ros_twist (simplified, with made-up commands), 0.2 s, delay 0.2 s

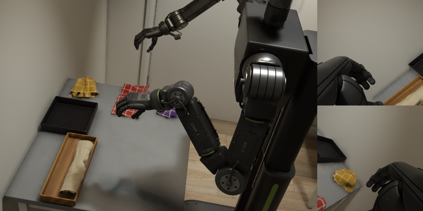R 482 -422 189, 33 16 -93, 85 38 37, 43, tips 12 11 104, 18 67 105, 3 67 105, -11 68 102, -23 70 92. L 438 148 292, 37 -6 -93, -93 0 -37, 30, tips 12 -18 104, 18 -61 105, 3 -61 105, -11 -61 102, -23 -63 92. Base. Camera 286 1093 1111, 5 -78 -63, -98 -15 11

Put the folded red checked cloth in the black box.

right_twist: {linear: {x: -0.023, y: -0.016, z: -0.008}, angular: {x: 0.21, y: -0.26, z: 0.37}}
right_gripper: {position: 0.044}
right_thumb: {thumb_x: 0.000, thumb_y: 0.000, thumb_z: 0.000}
right_index: {index_x: 0.000, index_y: 0.000, index_z: 0.000}
right_middle: {middle_x: 0.000, middle_y: 0.000, middle_z: 0.000}
right_ring: {ring_x: 0.000, ring_y: 0.000, ring_z: 0.000}
right_little: {little_x: 0.000, little_y: 0.000, little_z: 0.000}
left_twist: {linear: {x: 0.000, y: 0.000, z: 0.000}, angular: {x: 0.00, y: 0.00, z: 0.00}}
left_gripper: {position: 0.030}
left_thumb: {thumb_x: 0.000, thumb_y: 0.000, thumb_z: 0.000}
left_index: {index_x: 0.000, index_y: 0.000, index_z: 0.000}
left_middle: {middle_x: 0.000, middle_y: 0.000, middle_z: 0.000}
left_ring: {ring_x: 0.000, ring_y: 0.000, ring_z: 0.000}
left_little: {little_x: 0.000, little_y: 0.000, little_z: 0.000}
cmd_vel: {linear: {x: 0.000, y: 0.000}, angular: {z: 0.00}}
